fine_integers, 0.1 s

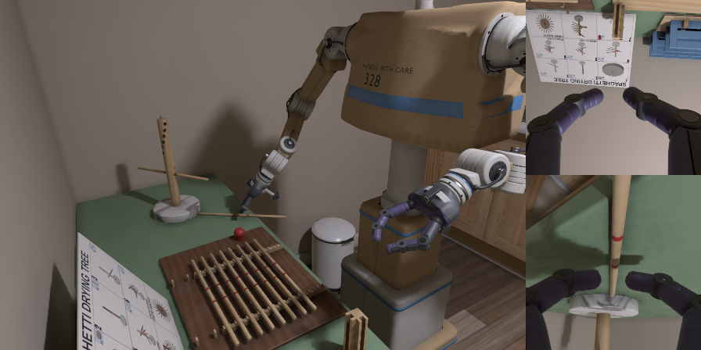R 347 -434 31, 46 -36 -81, 62 79 0, 20, tips 0 -19 130, 0 18 130. L 359 255 284, 89 -11 -44, 7 99 -11, 18, tips 0 17 146, 0 -17 146. Base. Camera 792 621 654, -42 -82 -39, -88 48 -5
34687,-43374,3114,8245,23977,-2700,2023,0,-1873,12979,0,1810,13032,35950,25468,28425,62,20325,-1579,1811,0,1745,14561,0,-1727,14649,0,0,0

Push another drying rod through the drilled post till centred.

35325,-43713,2152,8247,23973,-2681,2026,0,-1869,12987,0,1814,12999,35938,25479,28425,58,20314,-1587,1851,0,1765,14566,0,-1768,14625,-1,2,0
